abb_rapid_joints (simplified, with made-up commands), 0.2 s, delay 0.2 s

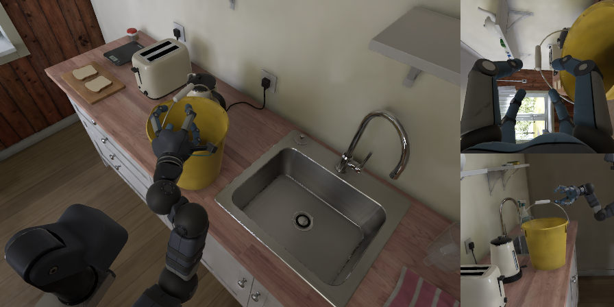R joints 6 62 104 -73 -58 -72, 635 134 391, 91 42 -6, -31 57 -76, 70, tips 0 -43 146, 43 1 147, 0 43 146, -43 0 146. Torso joints 640. Base. Camera 185 -218 917, 58 26 -77, 41 -91 1
MoveAbsJ [5.7,61.5,104.1,-72.7,-58.1,-71.8], v10, fine, tool0;
g_MoveTo 69.6;
Set_thumb [0.0,-43.0,146.3];
Set_index [42.9,0.5,146.5];
Set_middle [0.3,42.6,146.4];
Set_ring [-42.8,-0.2,146.4];
Set_torso [640.2];
Set_base [0.0,0.0,0.0];

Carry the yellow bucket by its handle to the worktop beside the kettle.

MoveAbsJ [7.1,62.4,105.8,-78.6,-57.2,-65.5], v150, fine, tool0;
g_MoveTo 69.9;
Set_thumb [0.0,-43.1,146.3];
Set_index [43.3,0.5,146.5];
Set_middle [0.3,42.9,146.3];
Set_ring [-43.3,-0.2,146.5];
Set_base [0.2,0.1,0.0];
